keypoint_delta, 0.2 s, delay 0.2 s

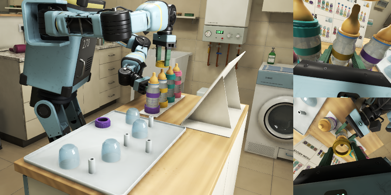R 79 204 1154, 0 100 -1, -50 0 87, 57. L 84 339 1153, 84 18 -51, -52 1 -85, 57. Base. Camera 416, 1 31 95, 100 -5 0

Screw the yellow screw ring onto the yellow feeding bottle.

R501551498495500510505499493 L500500500505500508495500492 B500500500
